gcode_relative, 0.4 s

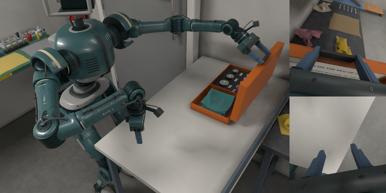R 448 -158 165, 0 0 -100, 51 -86 0, 60. L 713 444 272, 85 -5 -52, -6 -100 0, 80. Base. Camera 912 -644 879, -51 59 -62, 80 60 -9

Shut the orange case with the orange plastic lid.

T2 G91 G1 X-39.9 Y2.8 Z2.8 A-0.3 B1.1 C0.0 S75.9
